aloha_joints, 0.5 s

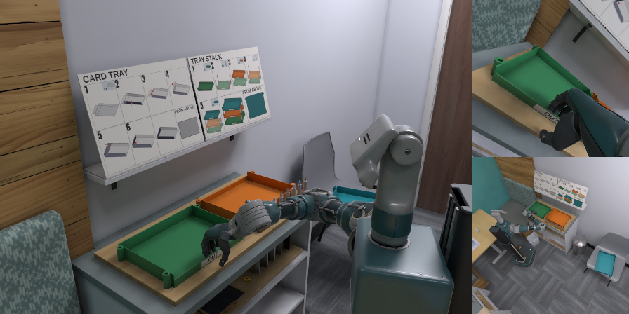R joints 51 59 -50 132 34 -100 77, 489 -217 839, 12 -5 -99, 91 -38 13, 35, tips 15 22 124, 21 72 125, 4 72 125, -13 72 122, -27 74 109. Torso joints 541. Base. Camera 161 766 1566, 24 -90 -36, -97 -26 0
[0.897, 1.033, -0.878, 2.311, 0.593, -1.746, 1.342, 0.36, 0.015, 0.022, 0.124, 0.021, 0.072, 0.125, 0.004, 0.072, 0.125, -0.013, 0.072, 0.122, -0.027, 0.074, 0.109, 0.541, 0.000, 0.000, 0.000]

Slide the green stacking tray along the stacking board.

[0.891, 1.034, -0.877, 2.345, 0.596, -1.772, 1.361, 0.35, 0.015, 0.022, 0.124, 0.022, 0.070, 0.125, 0.004, 0.071, 0.125, -0.013, 0.072, 0.122, -0.028, 0.074, 0.109, 0.541, 0.000, 0.000, 0.000]
